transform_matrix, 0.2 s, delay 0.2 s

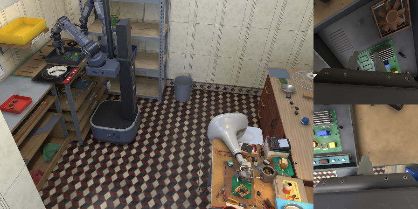R 369 -289 131, 17 0 -99, 1 -100 0, 0. L 539 -99 75, 0 0 -100, -49 -87 0, 40. Base. Camera -837 2081 1316, 14 -77 -62, -98 -19 1
right matrix: 0.985 0.006 0.171 0.369 0.006 -1.000 0.003 -0.289 0.171 -0.002 -0.985 0.131; gripper: 0.000
left matrix: 0.871 -0.492 -0.003 0.539 -0.492 -0.871 0.003 -0.099 -0.004 -0.001 -1.000 0.075; gripper: 0.040
base: 0.000 0.000 0.000

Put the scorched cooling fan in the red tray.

right matrix: 0.985 0.006 0.171 0.369 0.006 -1.000 0.000 -0.286 0.171 0.001 -0.985 0.132
left matrix: 0.871 -0.492 -0.003 0.539 -0.492 -0.871 0.000 -0.096 -0.003 0.001 -1.000 0.075
base: -0.001 -0.010 0.000
